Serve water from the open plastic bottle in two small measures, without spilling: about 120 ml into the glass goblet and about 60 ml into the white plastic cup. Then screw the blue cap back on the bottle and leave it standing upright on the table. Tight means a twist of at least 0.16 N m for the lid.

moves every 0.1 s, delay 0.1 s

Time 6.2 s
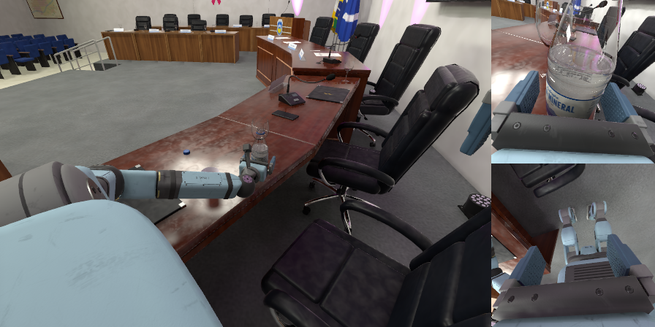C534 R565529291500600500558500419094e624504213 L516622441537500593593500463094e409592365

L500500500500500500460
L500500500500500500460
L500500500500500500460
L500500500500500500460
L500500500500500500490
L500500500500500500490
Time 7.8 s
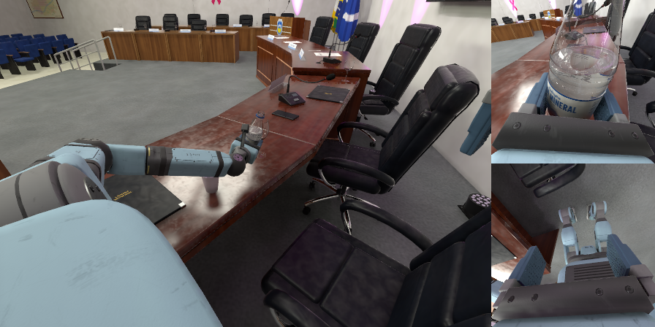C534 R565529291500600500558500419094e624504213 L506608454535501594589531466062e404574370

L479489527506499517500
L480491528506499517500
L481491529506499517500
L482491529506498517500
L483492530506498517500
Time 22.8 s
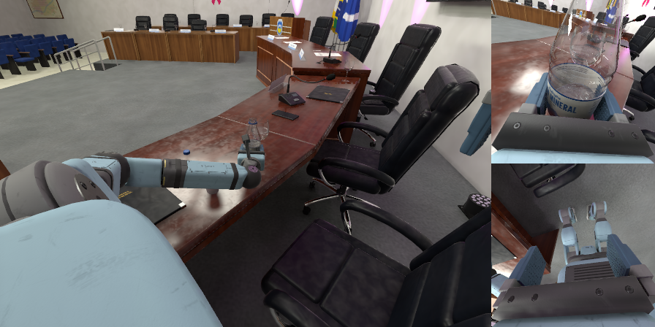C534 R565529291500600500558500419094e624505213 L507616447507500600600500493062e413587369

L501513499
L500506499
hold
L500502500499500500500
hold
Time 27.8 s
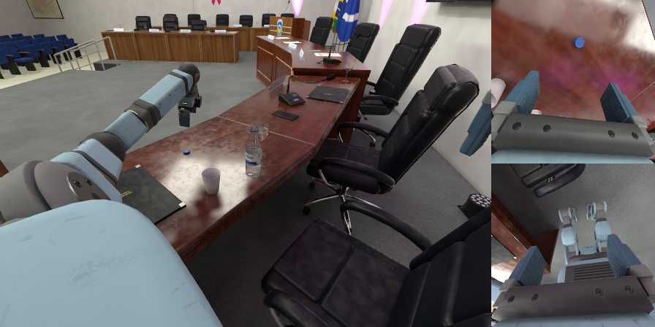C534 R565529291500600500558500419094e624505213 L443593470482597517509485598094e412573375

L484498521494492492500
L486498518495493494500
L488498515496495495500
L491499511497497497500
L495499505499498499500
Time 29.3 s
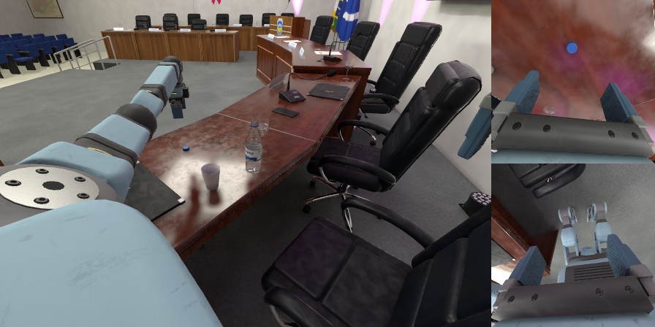C534 R565530291500600500558500419094e624505213 L431594484500600500490500599094e431560384

R500520499e500520500 L500520500e500520500
R500520499e500520500 L500520499e500520500
R500517500e500518500 L500517500e500518500
R500517500e499518500 L500518500e500518500
R500519500e500519500 L500519500e500519500
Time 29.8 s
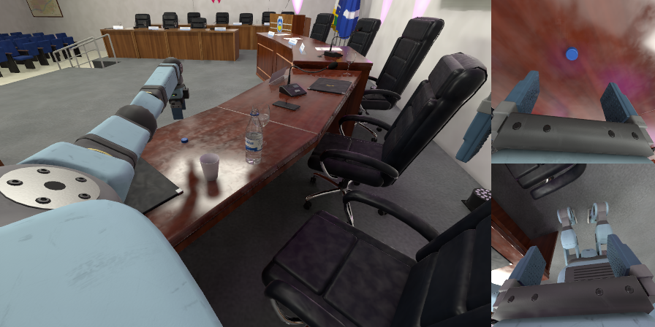C534 R565531291500600500558500419094e625506213 L431594484500600500490500599094e431560384

R500519500e500518500 L500518500e500518500
R500518500e500518500 L500518500e500518500
R500518500e500518500 L500518500e500518500
R500517500e499518500 L500518500e500518500
R500518500e499518500 L500518500e500519500
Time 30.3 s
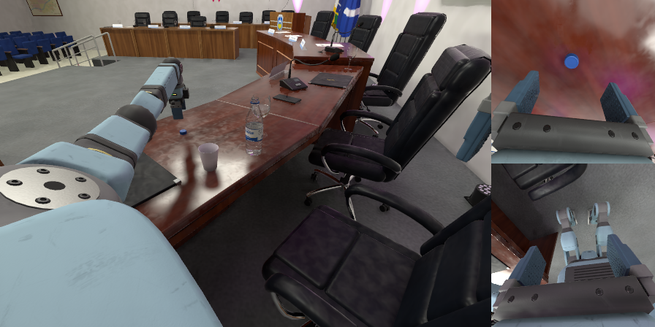C534 R565531291500600500558500419094e625506213 L431594484500600500490500599094e431560384

R500520500e500520500 L500520500e500520500
R500518500e500519500 L500518500e500519500
R500512500e499516500 L500513500e500516501
R500506500 Le500509501
hold
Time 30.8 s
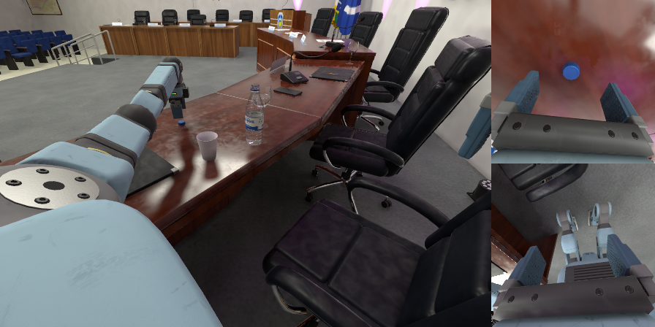C534 R565529291500600500558500419094e624505213 L431593484500600500490500599094e431560384

hold
hold
L500502500
L500502500500500500462
R500500500 L500505499
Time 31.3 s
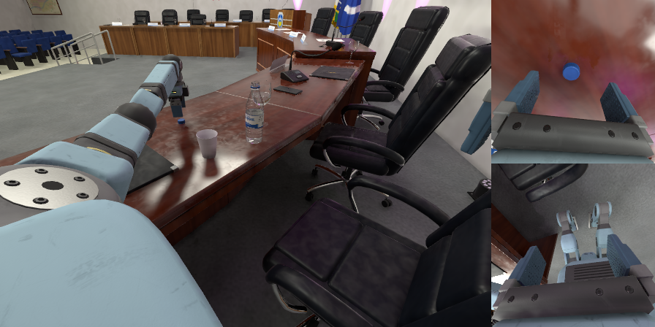C534 R565528291500600500558500419094e624505213 L431592484500600500490500599094e431560385

L500510499
L500517499
L501522498
L501521498
L500516499
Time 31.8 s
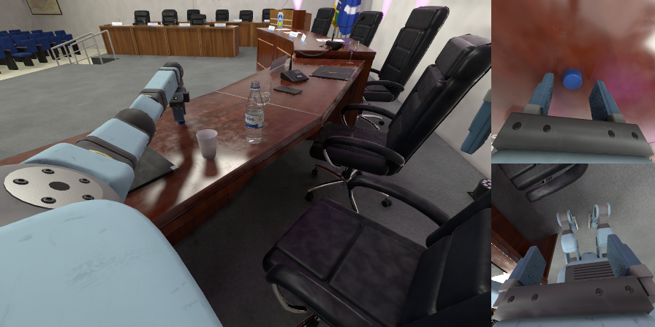C534 R565528291500600500558500419094e624505213 L432599483500600500490500599056e430563383

L500508500
L500503500
hold
hold
L500499500500500500460
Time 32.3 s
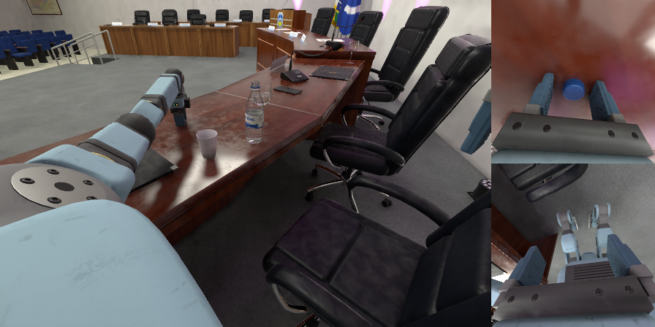C534 R565528291500600500558500419094e624505213 L432603483500600500490500599056e429565383

L500499500500500500460
L500500500500500500460
L500501500500500500460
L500501500500500500467
hold
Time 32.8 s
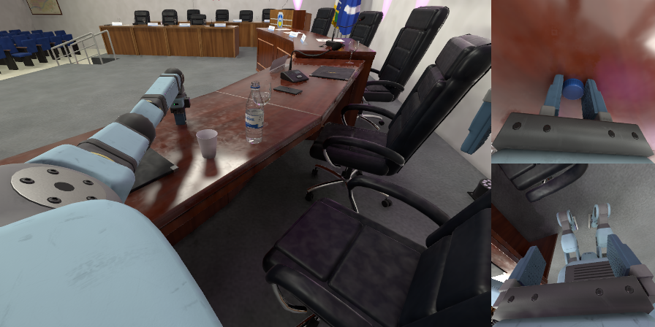C534 R565528291500600500558500419094e624505213 L432603483500600500490500599031e429565383

L500500500
L501494500
L501486500500498500500
L504475498500494500500
L509467495500489500500
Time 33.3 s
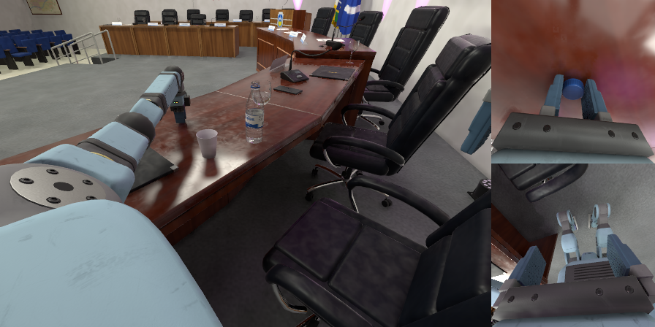C534 R565528291500600500558500419094e624505213 L432600483500600500488500599031e429564383

L515462492500485500500
L519460490499483500500
L524461488499482500500
L528463486500482500500
L530465484500482500500e502498501
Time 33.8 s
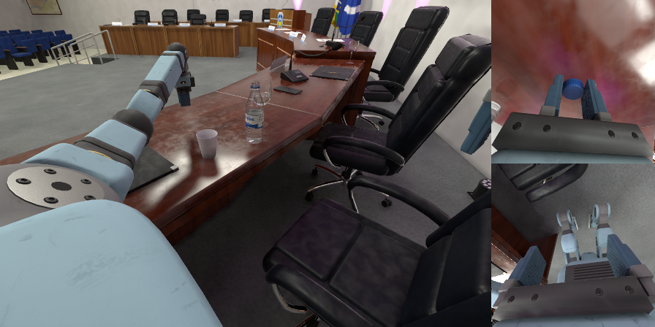C534 R565528291500600500558500419094e624505213 L441579478500600500461500592031e429563383

L533467484500482499500e492486501
L535470483499482499500e485478499
L536472481499482499500e486475500
L537475481500482499500e491477501
L538477481500482499500e495478501
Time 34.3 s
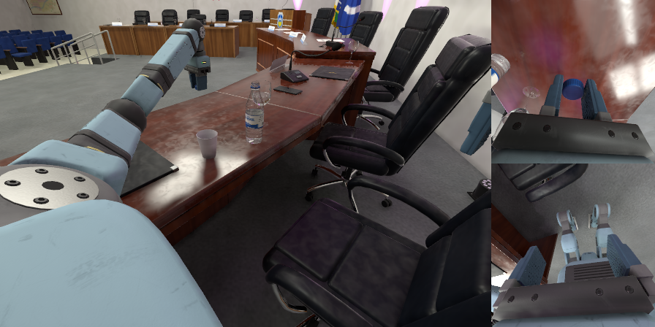C534 R565529291500600500558500419094e624505213 L459561468500600500431500573031e425556384

L539478481499482499500e500477502
L539479480499482499500e503480502
L540481479500482500500e507483503
L541483480500482500500e510484504
Re500502500 L542486480500482499500e513486504
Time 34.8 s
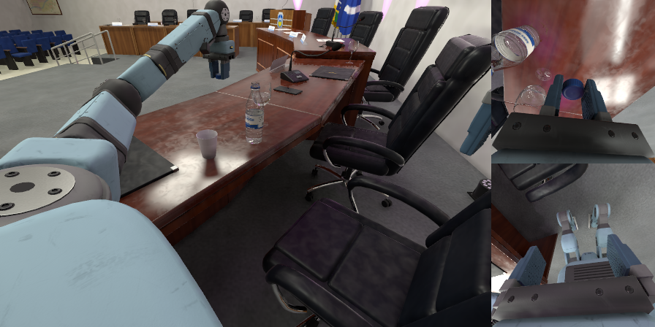C534 R565529291500600500558500419094e624505213 L481550457500600500410499545031e425545385

L542488479500482499500e516489503
L540491480500483500500e516491503
L536495482500484500500e516495503
L528500486499488499500e514500503
L519504491499491499500e509501502
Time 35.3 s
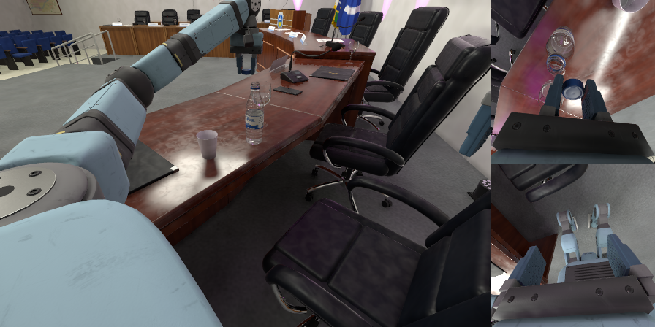C534 R565529291500600500558500419094e624505214 L503544446500600500401500512031e434539387

L510505495500479500500
L503502498500460500500
L500500500500450500500e499500499
L500500500500447500500e497494499
L500500500500447500500
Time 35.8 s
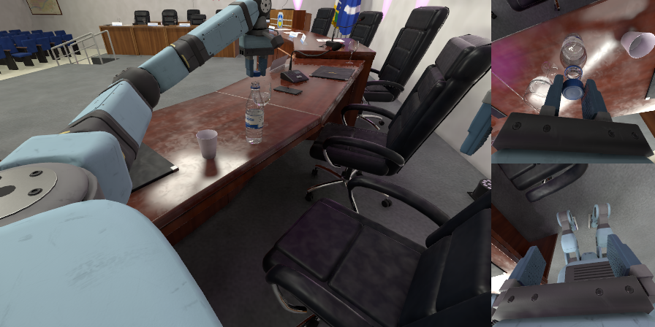C534 R565529291500600500558500419094e624505213 L509545443500600500410500457031e436539387

L500500500500448500500
L500500500500448500500e500500500
L500500500500448500500
L500500500500463500500
L500500500500485500500
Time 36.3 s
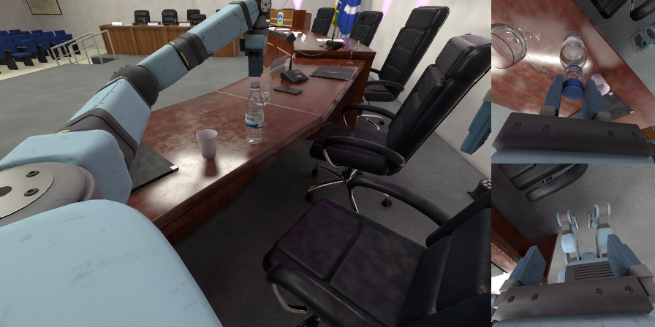C534 R565528291500600500558500419094e624505213 L509544443500600500490500401031e436539387

hold
hold
L500504500
L500509500
L500511500
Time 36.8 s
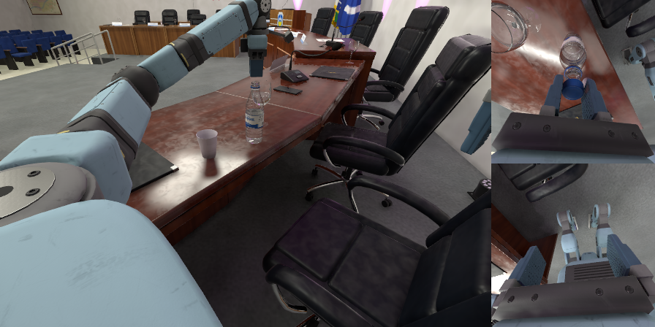C534 R565528291500600500558500419094e624505214 L509545443500600500503500400031e436539387

L500511500
L500510500
L500508500
L500507500
L500506500500503500500
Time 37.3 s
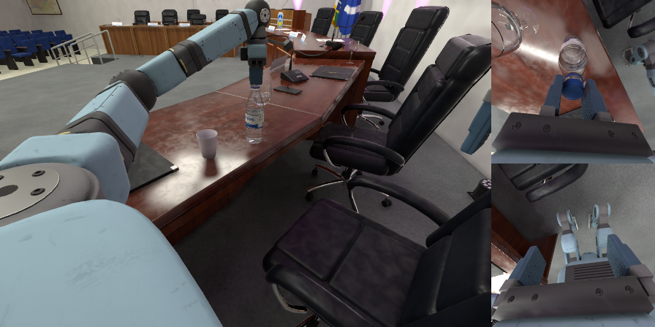C534 R565528291500600500558500419094e624505213 L509551443500600500503500400031e434541387

L500505500500522500500
L500505500500542500500e497499500
L500505500500550500500e497498500
L499505500500551500500e498499501
L499505501499552500500e498500500
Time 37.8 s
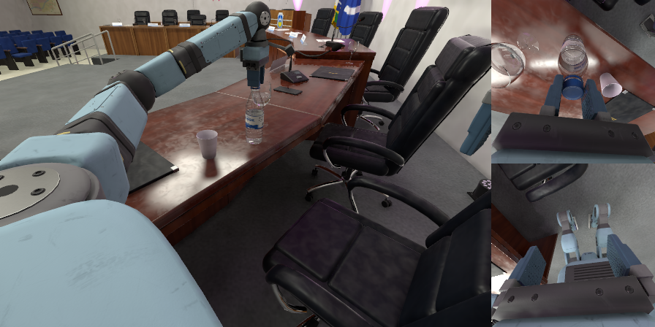C534 R565529291500600500558500419094e624505214 L509552443500600500452500412031e433541387

L499505501499552500500e500500500
L500505501500552500500e498500500
L499505500500552500500e499500500
L499505501500551500500e498500501
L499505501500552500500e498499500
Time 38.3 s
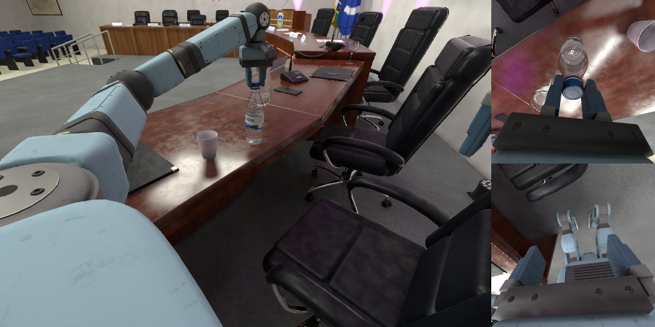C534 R565529291500600500558500419094e624505214 L508552443501600500400501492031e433541387

Re499499500 L500505501500552501500e499499500
L500505501500552501500e500500500
L499505501499552500500e500499500
L499505502499552500500
L499505501500552501500
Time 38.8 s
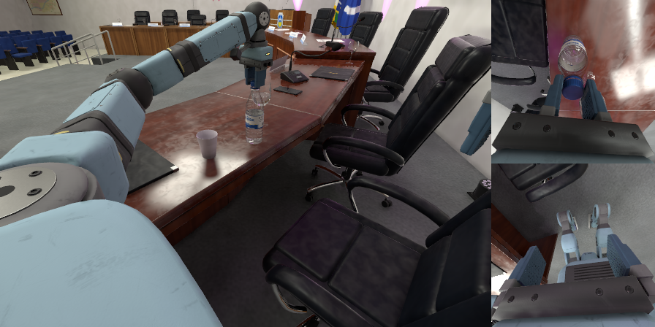C534 R565529291500600500558500419094e624505214 L508552443501600500439500579031e432540387

L500505501500551501500
L500505502500551500500
L500505502500552500500
L500505501500552501500e499497499
L500505501500552501500
